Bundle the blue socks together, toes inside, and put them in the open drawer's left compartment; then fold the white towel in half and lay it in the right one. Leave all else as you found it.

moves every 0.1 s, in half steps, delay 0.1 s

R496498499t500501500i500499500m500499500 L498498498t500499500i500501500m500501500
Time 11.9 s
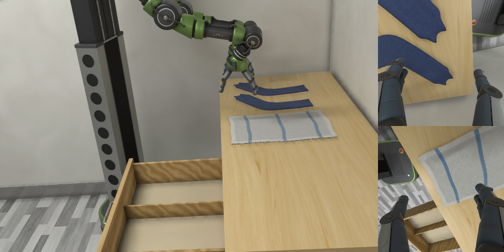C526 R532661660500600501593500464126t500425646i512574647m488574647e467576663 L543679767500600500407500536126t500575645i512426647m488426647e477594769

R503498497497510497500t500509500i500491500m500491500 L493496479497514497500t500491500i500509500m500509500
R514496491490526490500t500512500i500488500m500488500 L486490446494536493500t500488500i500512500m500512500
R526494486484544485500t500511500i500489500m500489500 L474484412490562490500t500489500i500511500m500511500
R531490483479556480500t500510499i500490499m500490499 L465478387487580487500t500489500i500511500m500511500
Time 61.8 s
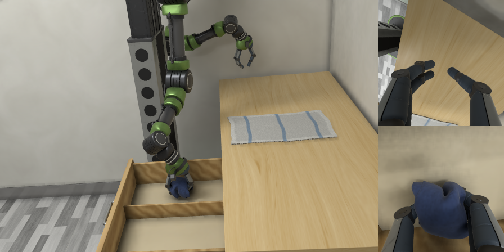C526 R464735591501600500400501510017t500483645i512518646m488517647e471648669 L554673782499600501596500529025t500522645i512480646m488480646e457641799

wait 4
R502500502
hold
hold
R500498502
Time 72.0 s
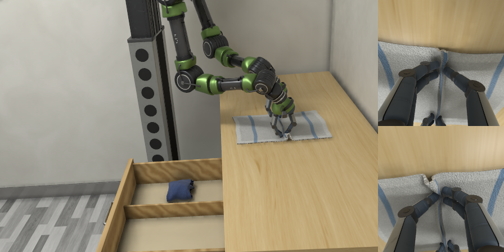C526 R572699629500600499400500504006t500488646i512511647m488511647e482648676 L574700673500600500600500496007t500513645i512490647m488489647e515636749

Rt500519491i500486494m500488494 Li500505500m500505500
Li500501500m500505500
Lm500505500
Li500499500m500506500
Lt500494498i500506498m500505498
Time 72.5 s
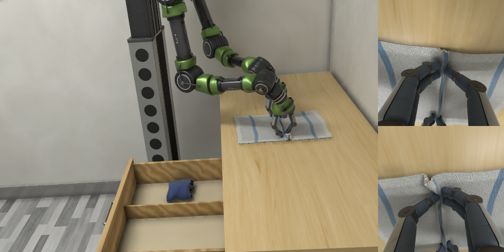C526 R573700629500600499400500504003t500489645i512509646m488509646e482648676 L574699673500600500600500496005t500515646i512492647m488494647e515636749

Lt500488495i500511496m500509495
Lt500482492i500515494m500513493
hold
hold
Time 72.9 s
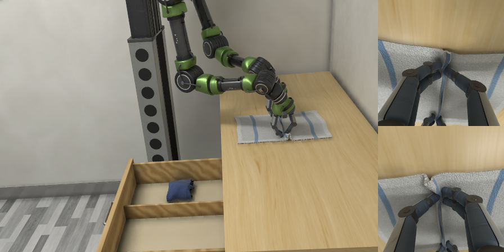C526 R573700629500600499400500504003t500489645i512509646m488509646e482648676 L574700673500600500600500496001t500513645i512495646m488495646e515636749

hold
R496484502500500498500 L498484504500500496500
R496458502500500494500 L498460504500500494500
R496428502500500488500 L498428504500500488500
R498404502500500486500 L496406502500500486500
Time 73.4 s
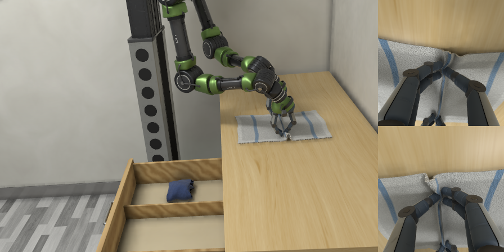C526 R572697629502600500400502504003t500489645i512509646m488509646e481648676 L575697673502600500600498496001t500513645i512495646m488495646e515637749

R496394502500500484500 L494394504500500484500
R496390502500500484500 L494392504500500484500
R496392500500500484500 L496392504500500484500
R498392500500500484500 L498392502500500484500
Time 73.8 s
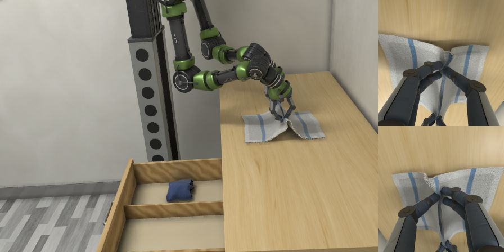C526 R572680629511599499401511504003t500489645i512509646m488509646e479648677 L574680673511599499599489496000t500513645i512496646m488495646e512638751

R498392500500500484500 L498392502500498484500
R498392502500500484500 L498392502500498484500
R496390502500500484500 L496392502500500484500
R498392502500500484500 L496394502500500484500
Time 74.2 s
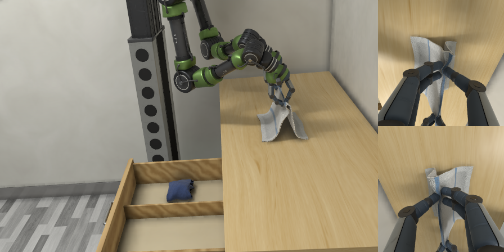C526 R572662629520598499402520504003t500489645i512509646m488509645e480648676 L574662673520598499598480496000t500513645i512496646m488495646e512638749

R498398502500500484500 L496400502500500484500
R498412502500500486500 L498412502502500486500
R498440502 L498440502502500490500
R498468502
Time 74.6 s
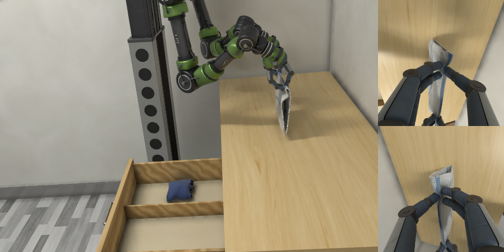C526 R572646629528596499404528504003t500489646i512509646m488509645e483648673 L574647673528596499596472496000t500513645i512496646m488496646e511636746

L498488504
R498496502
hold
hold
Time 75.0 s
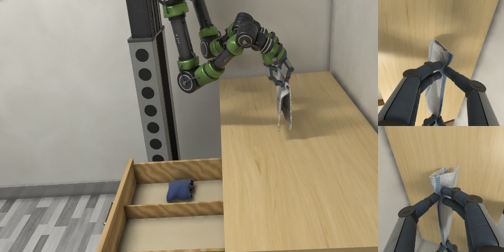C526 R572644629529596499404529504003t500489646i512509646m488509645e484648672 L574644673529596499596471496000t500513645i512496646m488496646e511635745

hold
hold
hold
hold
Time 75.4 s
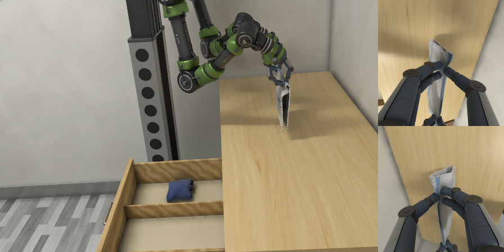C526 R572644629529596499404529504003t500489646i512509646m488509645e485648672 L574644673529596499596471496000t500513645i512496646m488496646e511635745

hold
hold
hold
hold
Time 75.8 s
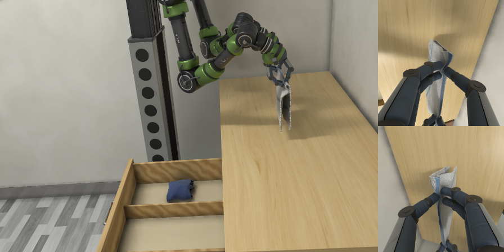C526 R572644629529596499404529504003t500489646i512509646m488509645e485648672 L574644673529596499596471496000t500513645i512496646m488496646e511635745

hold
hold
hold
hold
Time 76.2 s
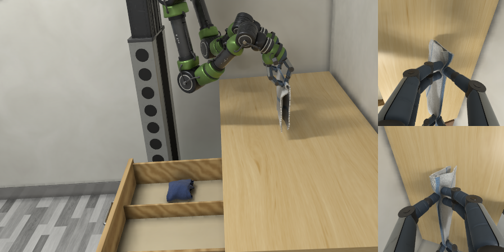C526 R572644629529596499404529504003t500489646i512509646m488509645e485648672 L574644673529596499596471496000t500513645i512496646m488496646e511635745

hold
hold
hold
hold
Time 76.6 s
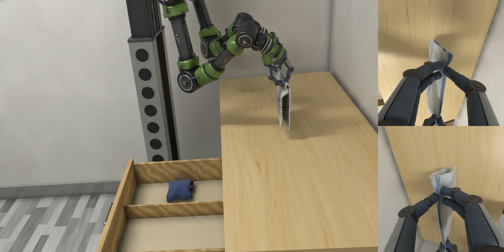C526 R572644629529596499404529504003t500489646i512509646m488509645e485648672 L574644673529596499596471496000t500513645i512496646m488496646e511635745

hold
hold
hold
hold
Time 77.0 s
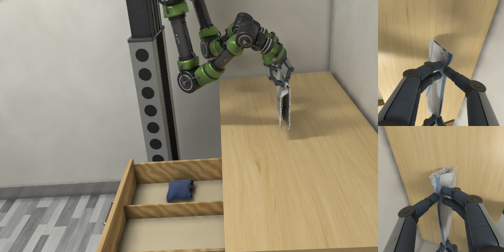C526 R572644629529596499404529504003t500489646i512509646m488509645e485648672 L574644673529596499596471496000t500513645i512496646m488496646e511635745

hold
hold
B501499498
B504496491
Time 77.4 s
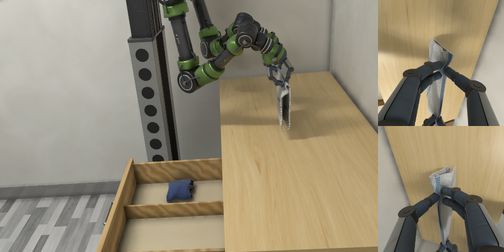C526 R572644629529596499404529504003t500489646i512509646m488509645e485648672 L574644673529596499596471496000t500513645i512496646m488496646e511635745

B508492481
B512487470
B516483460
B519479450
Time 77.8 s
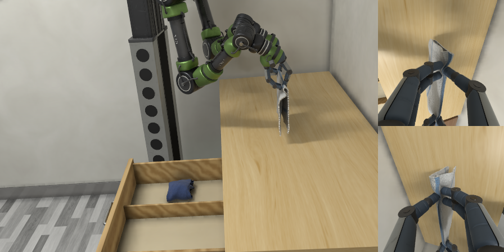C526 R568644618529596497405529510003t500489646i512508646m488509645e484648668 L573644662529596497595471490000t500513645i512496646m488496646e514635739

B522475442
B525471435
B527469429
B529467423
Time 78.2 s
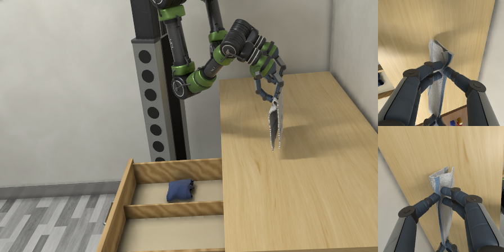C526 R553644590528596492408529526002t500489645i512508646m488509645e479648654 L565644632528596492592471474000t500513645i512496646m488496646e520635720

B530465419
B532463416
B532462415
B532462415
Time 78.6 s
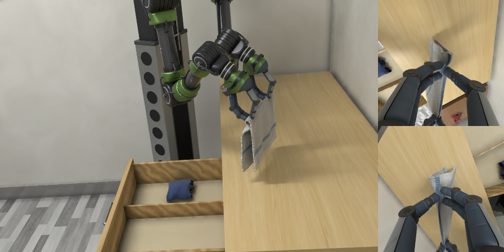C526 R526644556525596486416529547002t500490645i512508646m488509645e468648637 L547644594526596486583471453000t500513645i512496646m488497646e523635691

B531463417
B530465419
B528467423
B527469429
